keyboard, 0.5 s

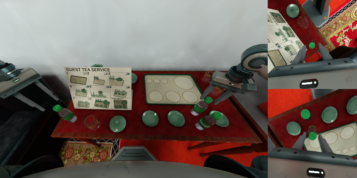R 413 430 275, 0 100 0, -87 -1 49, 56. L -429 376 230, 18 98 -10, -50 0 -87, 57. Base. Head 0 50. Camera 593, -1 77 64, 100 2 0

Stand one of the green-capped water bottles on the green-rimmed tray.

R> x29
